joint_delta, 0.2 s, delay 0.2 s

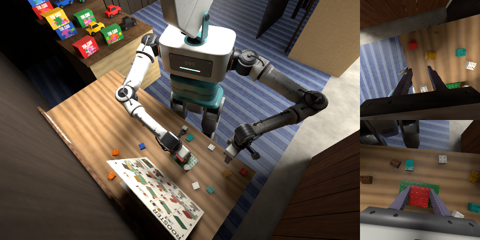R joints 76 4 -90 71 95 -83 -88, 415 59 56, -27 14 -95, 45 89 0, 62. L joints 74 68 -85 120 80 -84 115, 377 299 84, 0 0 -100, 89 -46 0, 51. Torso joints 385. Base. Camera 749 195 938, -50 -22 -84, -34 94 -4

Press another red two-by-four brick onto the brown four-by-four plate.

R483501490488485513487490 L501497500495502498497500 T499 B500500500
